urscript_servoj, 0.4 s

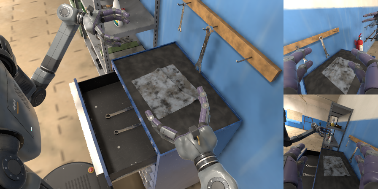R joints 18 26 11 97 -69 94 -167, 570 -189 534, 10 99 -7, 96 -8 28, 151, tips 22 -87 176, 22 87 176, -22 87 176, -22 -87 176. L joints -3 12 39 121 -96 78 -157, 571 318 491, 78 -61 -14, -62 -73 -28, 119, tips 22 71 176, 22 -67 176, -22 -67 176, -22 67 176. Torso joints 787. Camera 317 -503 1091, 24 57 -79, 92 -40 0
servoj([0.3191, 0.4517, 0.1994, 1.7001, -1.2072, 1.6355, -2.9076]) # right
rq_move(0) # right
set_thumb([0.022, -0.087, 0.176]) # right
set_index([0.022, 0.087, 0.176]) # right
set_middle([-0.022, 0.087, 0.176]) # right
set_ring([-0.022, -0.087, 0.176]) # right
servoj([-0.0468, 0.2015, 0.6736, 2.1147, -1.6713, 1.3635, -2.7469]) # left
rq_move(55) # left
set_thumb([0.022, 0.071, 0.176]) # left
set_index([0.022, -0.067, 0.176]) # left
set_middle([-0.022, -0.067, 0.176]) # left
set_ring([-0.022, 0.067, 0.176]) # left
set_torso([0.787])

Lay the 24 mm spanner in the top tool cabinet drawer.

servoj([0.3207, 0.4520, 0.1991, 1.6992, -1.2067, 1.6356, -2.9066]) # right
servoj([0.0001, 0.1350, 0.4599, 2.1342, -2.0836, 1.1597, -2.4723]) # left
rq_move(101) # left
set_thumb([0.022, 0.059, 0.176]) # left
set_index([0.022, -0.049, 0.176]) # left
set_middle([-0.022, -0.049, 0.176]) # left
set_ring([-0.022, 0.049, 0.176]) # left
